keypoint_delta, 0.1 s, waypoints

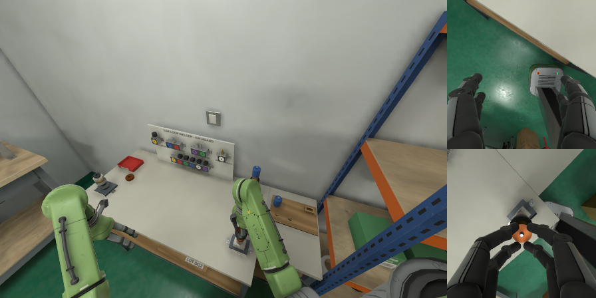R 76 679 316, 0 100 0, 40 0 -91, 12, tips 20 -11 147, 18 17 148, -18 11 147, -18 -9 147. L -394 605 231, 0 100 0, 99 0 12, 126, tips 18 74 147, 18 -74 147, -18 -74 147, -18 74 147. Base. Camera 856, 0 62 78, 100 0 0

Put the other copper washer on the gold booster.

R501500500494500512503500489t499490499i500504499m500511500r500488500 L500500499500500501500500501 B500500501
